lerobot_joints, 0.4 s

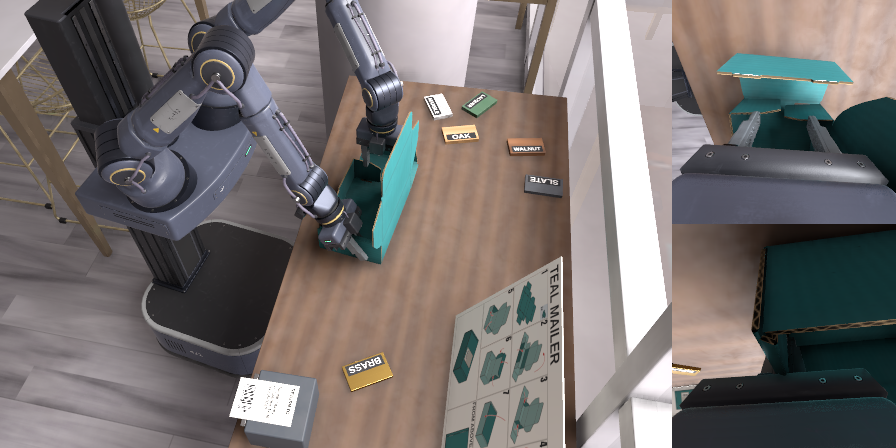R joints -32 57 -29 108 24 -9 -9, 546 -114 25, 54 0 -84, 1 100 1, 9. L joints -1 50 16 89 -41 55 -50, 516 110 79, 1 0 -100, 100 -1 1, 68. Torso joints 522. Base. Camera 810 -831 1112, -26 56 -79, 93 36 -5
{"right_j1.pos": -32.2, "right_j2.pos": 57.1, "right_j3.pos": -29.1, "right_j4.pos": 108.2, "right_j5.pos": 24.3, "right_j6.pos": -8.6, "right_j7.pos": -9.0, "right_grip.pos": 9, "left_j1.pos": -1.3, "left_j2.pos": 49.6, "left_j3.pos": 16.1, "left_j4.pos": 88.8, "left_j5.pos": -40.7, "left_j6.pos": 54.6, "left_j7.pos": -50.5, "left_grip.pos": 62, "t1.pos": 522.3, "forward.pos": 0.0, "left.pos": 0.0, "turn_left.pos": 0.0}

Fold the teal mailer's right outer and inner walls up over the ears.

{"right_j1.pos": -30.9, "right_j2.pos": 58.6, "right_j3.pos": -28.0, "right_j4.pos": 108.0, "right_j5.pos": 24.0, "right_j6.pos": -10.8, "right_j7.pos": -9.0, "right_grip.pos": 22, "left_j1.pos": -1.0, "left_j2.pos": 50.4, "left_j3.pos": 15.7, "left_j4.pos": 89.4, "left_j5.pos": -40.9, "left_j6.pos": 53.8, "left_j7.pos": -50.3, "left_grip.pos": 63, "t1.pos": 520.2, "forward.pos": -0.1, "left.pos": 0.2, "turn_left.pos": 0.0}
